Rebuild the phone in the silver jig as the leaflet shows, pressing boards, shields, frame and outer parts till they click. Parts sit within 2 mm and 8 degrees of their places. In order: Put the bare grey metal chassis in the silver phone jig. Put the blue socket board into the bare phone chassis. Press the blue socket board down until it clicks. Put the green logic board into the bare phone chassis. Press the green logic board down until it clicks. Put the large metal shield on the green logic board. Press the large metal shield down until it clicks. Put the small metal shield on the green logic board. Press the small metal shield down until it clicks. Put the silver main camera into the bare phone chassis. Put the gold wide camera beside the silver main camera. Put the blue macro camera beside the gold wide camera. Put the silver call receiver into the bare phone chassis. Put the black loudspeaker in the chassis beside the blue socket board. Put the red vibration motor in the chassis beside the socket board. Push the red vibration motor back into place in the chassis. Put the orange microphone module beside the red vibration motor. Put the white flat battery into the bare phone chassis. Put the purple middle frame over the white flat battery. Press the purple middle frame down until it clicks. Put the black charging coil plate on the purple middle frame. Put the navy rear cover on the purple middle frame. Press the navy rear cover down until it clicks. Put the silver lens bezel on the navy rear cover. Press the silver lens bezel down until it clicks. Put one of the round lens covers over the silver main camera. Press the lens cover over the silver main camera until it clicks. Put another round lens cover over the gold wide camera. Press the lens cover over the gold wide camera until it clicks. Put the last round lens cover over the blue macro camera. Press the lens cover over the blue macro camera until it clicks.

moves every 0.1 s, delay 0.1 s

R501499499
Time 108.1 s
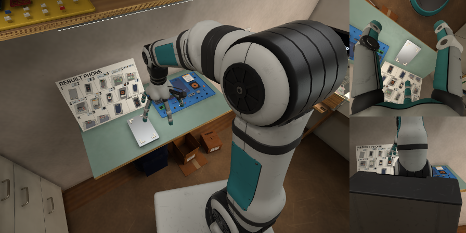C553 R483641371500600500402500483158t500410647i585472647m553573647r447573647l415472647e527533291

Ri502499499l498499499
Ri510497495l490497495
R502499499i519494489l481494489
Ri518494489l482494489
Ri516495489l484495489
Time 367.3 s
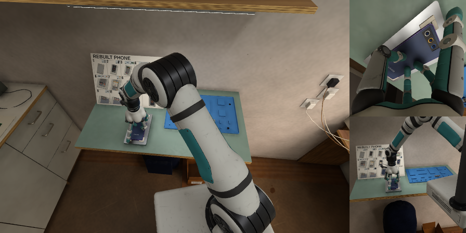C553 R448696386500600500600500491023t500482640i602467639m512517641r487516641l398467639e495565326

Rt500493504i495502503m503504504r497505504l504501503
R502506498t500491505i499500500l501500500
R501501498t500491505i502499498m504506505r496506505l498499499
R501494498t500490505i502500499m505506505r496507505l495499496
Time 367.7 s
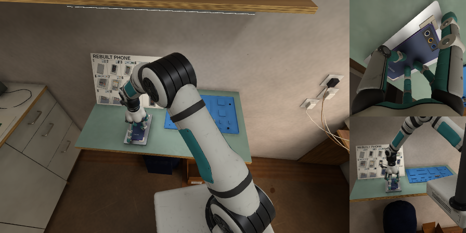C553 R449695385500600500600500491026t500480642i599468640m512517642r487517642l402468641e495564326

R502488498i501500499m505506504r496506504l492498494
R503484499t500495502i502499498r497504502l492497494
R502483499t500496502i513496490m502503501r498503501l489496491
R501489499t500497501i512496490r498503501
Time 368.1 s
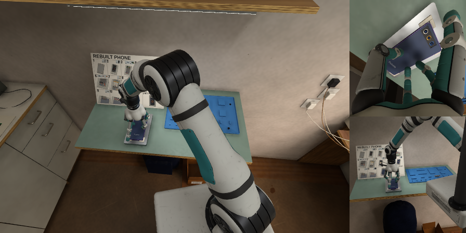C553 R449690385500600500600500491042t500471646i604466637m517523646r483523646l395466636e497561323

Ri509497492l496499496
Rl496499496
Ri502499498
Ri504499496m501501500l496499496
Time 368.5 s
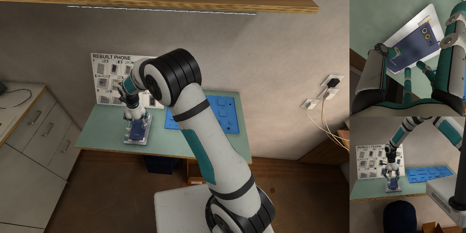C553 R449689385500600500600500491046t500469646i609465633m518525646r482525647l392465633e498561323

Rt500491503i504499496m505507503r495507503
Rt500472506m516523505r484522505
Rt500458504m527538503r473537503l495498496
Rt500455497m529539497r472539497
Rt500469495m521528494r480528494l496499496
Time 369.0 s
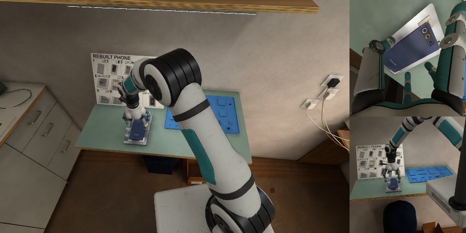C553 R449689385500600500600500491128t500428651i609465633m542559651r458558652l389464631e498561323

Rt500481495m511514495l498499498
Rm504506498
hold
Rt500499500r499501500
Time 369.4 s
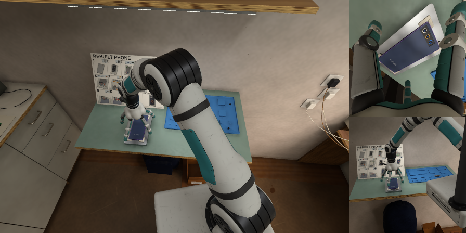C553 R449689385500600500600500491158t500409647i609465633m553573647r448572647l387463629e498561323

R503499499500499500500t500506500m499498500r501498500
R509499500500496500500t500510500m497495500r503495500
R518499501500493500500t500512500m495493500r505492500
R530500503500488500500t500510500m494492500r506492500
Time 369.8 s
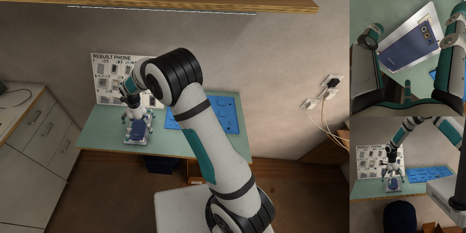C553 R453689385500600499600500497150t500419647i609465633m550568647r451567647l387463629e499560323

R539500504500483500500t500508500m494492500r506492500
R544500505500481500500t500506500m494492500r506492500
R545500505500481500500t500504500m494492500r507491500
R545500504500481500500t500505500m493491500r507491500
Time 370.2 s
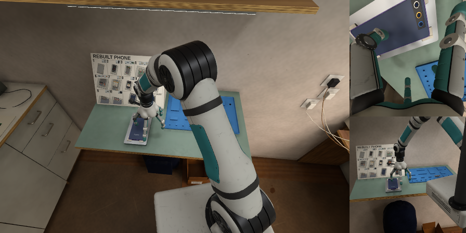C553 R470690387500600499597500523127t500428647i609465633m542558647r458557647l387463629e507556325

R545500504500480500500t500506500m493491500r507491500
R545500505500480500500t500507500m493491500r507491500
R545500505500481500500t500507500m494491500r507491500
R545500505501481500500t500508500m494491500r507490500
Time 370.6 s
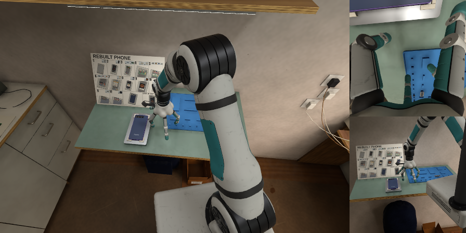C553 R489690390500600499587501550104t500436647i609465633m534547647r467546647l387463629e516553326

R545500504501480499500t500508500m493491500r507490500
R545500504500480499500t500508500m493491499r507490497
R545500505500481500500t500508500m493490495r507490493
R545500505500481500500t500509500m493490491r507491490
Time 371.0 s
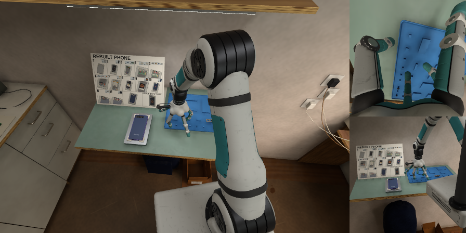C553 R508691392500600500568500573078t500446647i609465633m526536645r475534644l387463629e525552327

R545499505500481499500t500510500m494491490r506492489
R545499504500481499500t500511496m494492490r506492492
R545500504500480500500t500511492m494492494r506492496
R545500504500480500500t500511489m494492497r502497499
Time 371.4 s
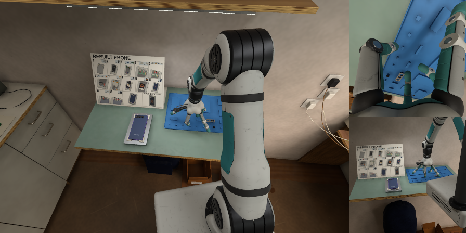C553 R526691394500600500544500590051t500459643i609465633m518525634r483524633l387463629e533551328

R544500505500481499500t500511489m498498499r502497499
R544500505500481499500t500511493m498497499r502497499
R542501504500482500500t500509497r502497500
R532501503500485500500t500503501m499499500r500499500
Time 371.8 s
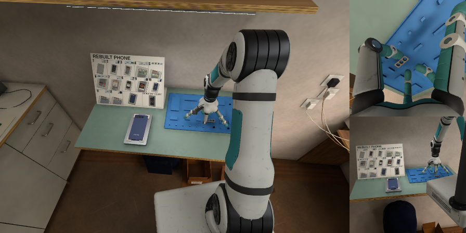C553 R545691397500600500518500598036t500473633i609465633m515521632r486520632l387463629e542552329

R520501501500490499500t500499500i502499498m497495497r503496497l501501501
R511501501501495499500t500494500i504499496m499499500r500499500l500501500
R505500500t500498499r500500501
R502500499500500500500t500504500l499500499
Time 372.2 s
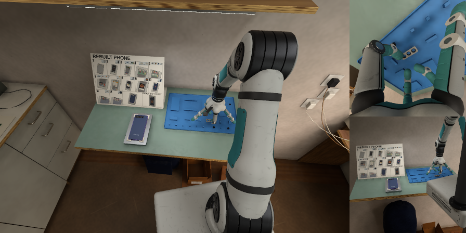C553 R551692398500600500508500600035t500470633i609465633m513518632r486518632l388464630e544553330

R501499499t500507497i503499497m498498499r502498499l501500500
Rt500513493i501499499m494492495r506492494l505501504
Rt500502500i504498496m501501501r500501500l499499499
Ri504499496l498499499
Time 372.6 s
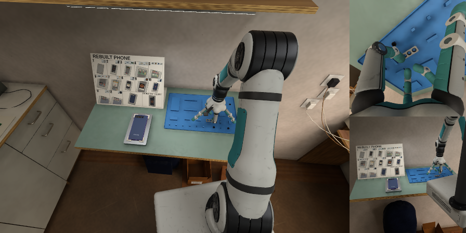C553 R551692398500600500508500600021t500481629i609465633m510515630r489515629l390464631e544553330

hold
Ri504499496
R499500499i504499496
hold
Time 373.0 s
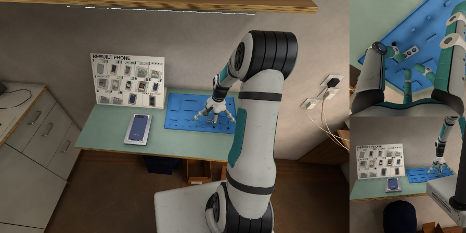C553 R551692398500600500508500600031t500477632i610465632m514519633r486519632l387463629e544553330

hold
R501499499i504498496
hold
hold
Ri502499498
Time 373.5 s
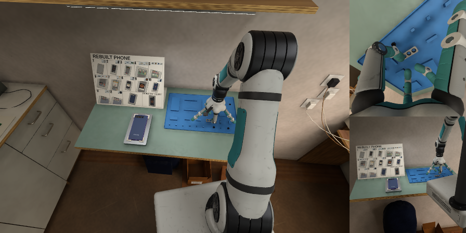C553 R551692398500600500508500600032t500476632i612463630m514519633r486519632l387463629e544553330

hold
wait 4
R500504499
R500509499t500503498i499501501m498497498r501497498l501500501
R501512499t500501500i500501500m499499500r500499500l500500499
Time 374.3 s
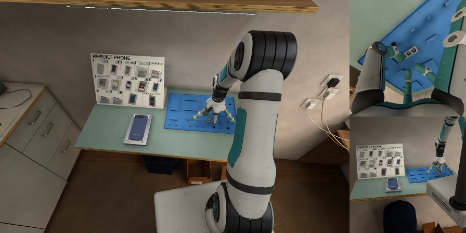C553 R550693398500600500508500600032t500476632i613463629m514519633r486519632l387463629e544554331

R501511499t500502499m499498499r501499499
R501511499t500505497i497501503m497496497r503496498l502501502
R500511499t500500501i500499500m500499501r500500501l498499498
R500509499t500500501m499499500r500499500l497499497
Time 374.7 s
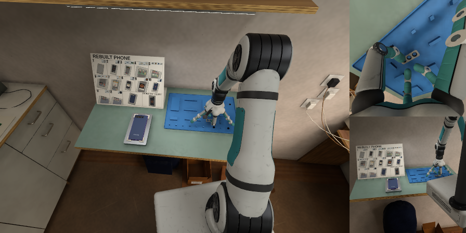C553 R551699397500600500508500600024t500481630i612464630m512516631r488517631l391465633e545557334

R500507499t500503499i498500501m498497499r502497499l499500499
R501504499t500499501i501500499m500501501r500500501l497499497
hold
hold
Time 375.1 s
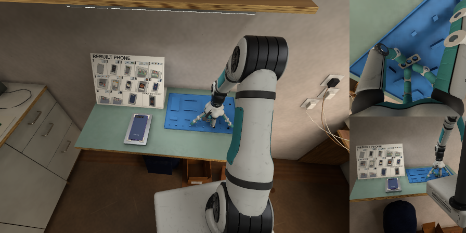C553 R551702397500600500508500600023t500480631i611464630m511515632r489516631l391464632e545558335

Rl496499496
Rt500502500m499498500r501499500l498499498
Rt500505500m497496500r503496500l498499498
Rm497496500
Rt500505500m497496500r503496500
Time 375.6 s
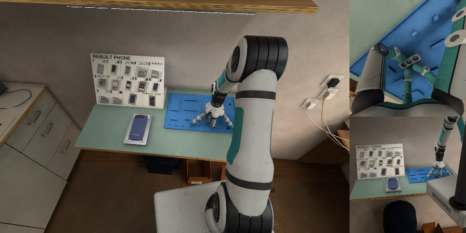C553 R551702398500600500508500600020t500482633i613463629m510515633r489515633l389464631e545558335

Rt500502500m497496500r503496500
Rt500501499i499500501m499499499r501499499l499500499
Ri497501503m500499498l500501500
Ri496501504l501501501
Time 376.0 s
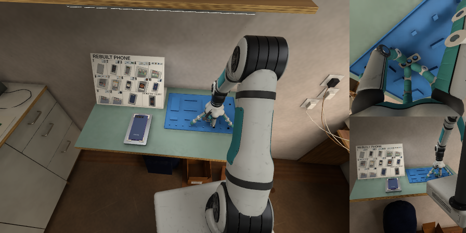C553 R551701398500600500508500600016t500483633i613463629m509513633r491513633l389464631e545558335

Rr499499499l501500501
hold
hold
R500495499
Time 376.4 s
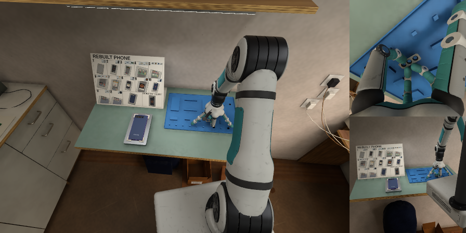C553 R551701398500600500508500600016t500483632i609464633m509513632r491513632l391465633e545558335

R500491499
R500492499
hold
hold
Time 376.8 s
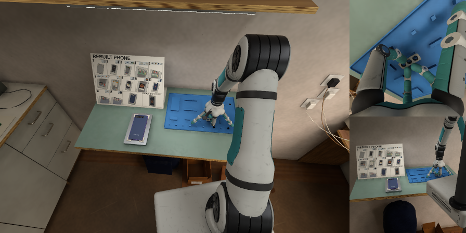C553 R551699397500600500508500600016t500483632i609464633m509513632r491513632l391464633e545557334

hold
R493493499m501499501
R483486500
R467485501
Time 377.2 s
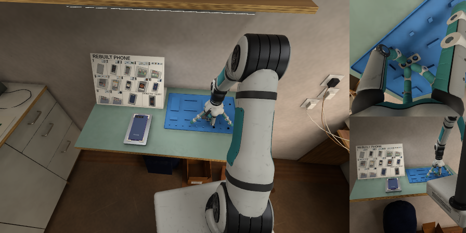C553 R547697398500600500508500600016t500483632i609464633m509513633r491513632l391464633e543555332

R454488501
R447491502
R446493502
R445494501
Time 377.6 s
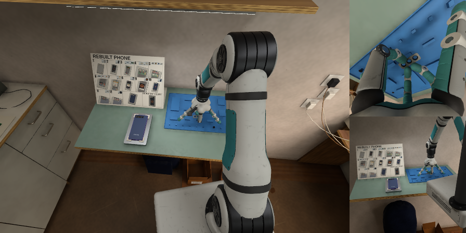C553 R526693399501600500508500600016t500483632i609464633m509513633r491513632l391464633e533554331

R445495501
R446496502
R446497502
R446498502
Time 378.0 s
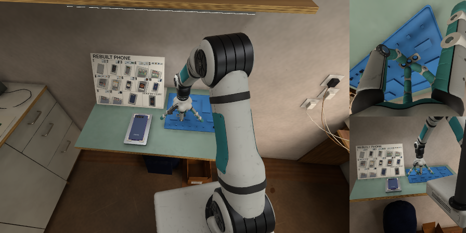C553 R502691400501600500508500600016t500483632i609464633m509513633r491513632l391464633e521556331

R446500502
R446501502
R446501502
R446501502
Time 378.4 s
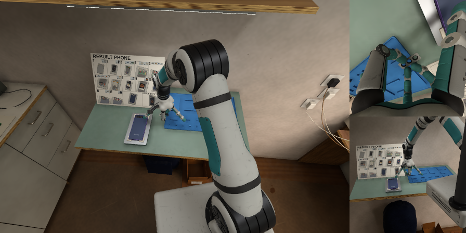C553 R478692401501600500508500600016t500483632i609464633m509513633r491513632l391464633e510561331

R447502501
R449504501t500502498m501499499r499499500
R453505501
R464506501
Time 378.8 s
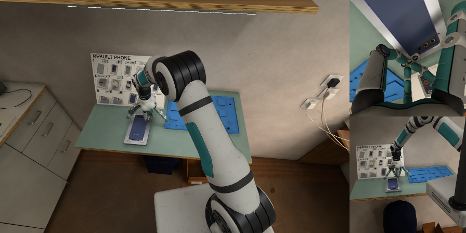C553 R456694402501600500508500600016t500483632i609464633m509513632r490513632l391464633e500570333

R477507501
R489505500500499501500
R496501500
R500499499
